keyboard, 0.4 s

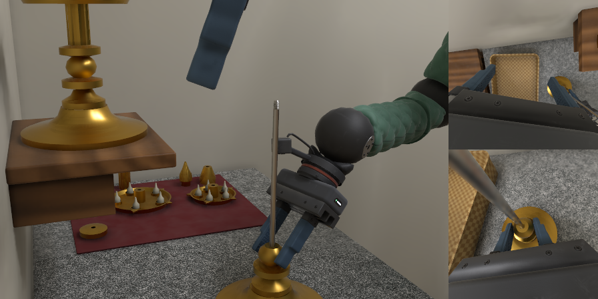R 71 348 677, -55 74 -39, -58 1 82, 41. L -13 50 410, -33 93 -13, -2 13 99, 110. Base. Camera 1205, 0 27 96, 100 0 0

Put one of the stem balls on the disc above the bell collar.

R> z12
